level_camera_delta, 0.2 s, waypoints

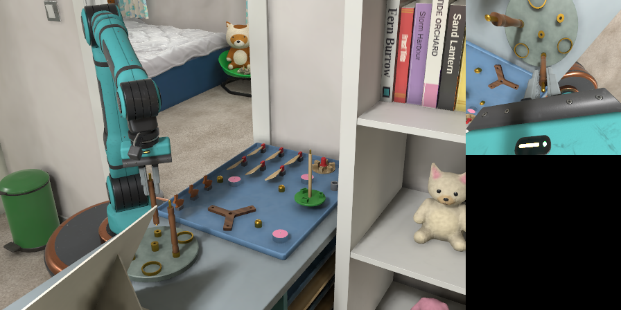R -225 564 1055, 0 100 0, -99 0 -15, 14. Camera 1494, -2 42 91, 100 6 0

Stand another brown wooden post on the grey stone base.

R499507499500499501486
